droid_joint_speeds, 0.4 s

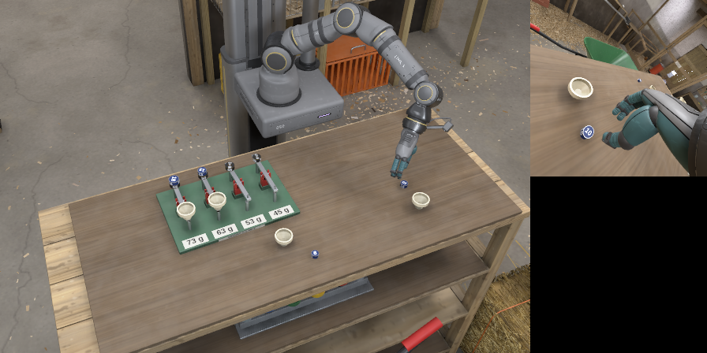R joints -55 49 -43 73 -7 63 87, 558 156 78, 0 -1 -100, 52 -86 0, 32, tips 13 17 104, 20 62 105, 6 61 105. Torso joints 531. Base. Camera 1426 -585 1160, -65 25 -72, 37 93 -1

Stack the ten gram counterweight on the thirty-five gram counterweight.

[0.00, 0.06, 0.02, -0.03, 0.01, -0.02, 0.02, 0.60, 0.000, 0.000, 0.000, 0.000, 0.000, 0.000, 0.000, 0.000, 0.000, 0.000, 0.000, 0.000, 0.000]
